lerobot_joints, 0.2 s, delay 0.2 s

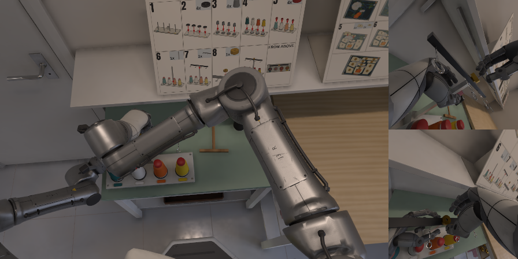R joints 90 8 -94 100 62 -101 145, 539 144 1029, 0 0 -100, 85 -53 0, 34, tips 15 26 134, 25 76 135, 7 76 136, -11 43 71. L joints 34 58 -87 100 67 41 75, 545 155 935, 0 -100 0, -100 0 0, 30, tips 15 -28 134, 25 -73 135, 7 -74 135, -11 -43 71. Torso joints 850. Base. Camera 151 -5 1884, 41 -3 -91, -8 -100 0
{"right_j1.pos": 89.9, "right_j2.pos": 7.6, "right_j3.pos": -93.7, "right_j4.pos": 100.4, "right_j5.pos": 61.7, "right_j6.pos": -100.7, "right_j7.pos": 145.2, "right_grip.pos": 33, "right_thumb_x.pos": 14.5, "right_thumb_y.pos": 25.8, "right_thumb_z.pos": 134.0, "right_index_x.pos": 25.4, "right_index_y.pos": 76.1, "right_index_z.pos": 135.1, "right_middle_x.pos": 7.1, "right_middle_y.pos": 76.3, "right_middle_z.pos": 135.6, "right_ring_x.pos": -10.5, "right_ring_y.pos": 43.5, "right_ring_z.pos": 71.2, "left_j1.pos": 34.4, "left_j2.pos": 57.7, "left_j3.pos": -87.4, "left_j4.pos": 99.6, "left_j5.pos": 66.5, "left_j6.pos": 41.0, "left_j7.pos": 75.2, "left_grip.pos": 29, "left_thumb_x.pos": 14.8, "left_thumb_y.pos": -27.6, "left_thumb_z.pos": 134.1, "left_index_x.pos": 25.5, "left_index_y.pos": -73.1, "left_index_z.pos": 135.0, "left_middle_x.pos": 7.2, "left_middle_y.pos": -74.0, "left_middle_z.pos": 135.4, "left_ring_x.pos": -10.6, "left_ring_y.pos": -43.5, "left_ring_z.pos": 71.3, "t1.pos": 849.7, "forward.pos": 0.0, "left.pos": 0.0, "turn_left.pos": 0.0}

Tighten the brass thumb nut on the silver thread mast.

{"right_j1.pos": 87.7, "right_j2.pos": 17.4, "right_j3.pos": -95.9, "right_j4.pos": 113.4, "right_j5.pos": 58.9, "right_j6.pos": -101.6, "right_j7.pos": 148.9, "right_grip.pos": 60, "right_thumb_x.pos": 11.7, "right_thumb_y.pos": 10.0, "right_thumb_z.pos": 134.0, "right_index_x.pos": 25.5, "right_index_y.pos": 91.9, "right_index_z.pos": 135.2, "right_middle_x.pos": 7.1, "right_middle_y.pos": 91.1, "right_middle_z.pos": 135.6, "right_ring_x.pos": -10.5, "right_ring_y.pos": 43.5, "right_ring_z.pos": 71.4, "left_j1.pos": 35.0, "left_j2.pos": 62.5, "left_j3.pos": -91.8, "left_j4.pos": 94.4, "left_j5.pos": 59.4, "left_j6.pos": 49.1, "left_j7.pos": 85.1, "left_grip.pos": 47, "left_thumb_x.pos": 13.1, "left_thumb_y.pos": -17.1, "left_thumb_z.pos": 134.1, "left_index_x.pos": 25.5, "left_index_y.pos": -84.4, "left_index_z.pos": 135.0, "left_middle_x.pos": 7.2, "left_middle_y.pos": -84.3, "left_middle_z.pos": 135.4, "left_ring_x.pos": -10.5, "left_ring_y.pos": -43.5, "left_ring_z.pos": 71.4, "t1.pos": 851.2, "forward.pos": 0.0, "left.pos": 0.0, "turn_left.pos": 0.0}
